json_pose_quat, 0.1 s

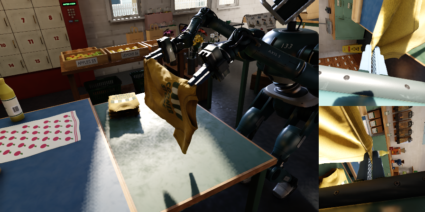R 711 -187 362, 97 -1 -26, 26 -1 97, 5. L 710 179 361, 85 0 -53, -53 0 -85, 5. Base. Camera 1055 699 618, -35 -81 -47, -90 43 -7
{"right": {"position": [0.711, -0.187, 0.362], "rotation": [0.430, 0.565, 0.557, 0.431], "gripper": 0.005}, "left": {"position": [0.710, 0.179, 0.361], "rotation": [0.341, -0.619, 0.618, -0.344], "gripper": 0.005}, "base": [0.000, 0.000, 0.000]}

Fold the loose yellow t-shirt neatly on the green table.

{"right": {"position": [0.709, -0.187, 0.363], "rotation": [0.431, 0.564, 0.557, 0.431], "gripper": 0.003}, "left": {"position": [0.708, 0.179, 0.363], "rotation": [0.343, -0.618, 0.617, -0.345], "gripper": 0.000}, "base": [0.020, 0.005, 0.000]}
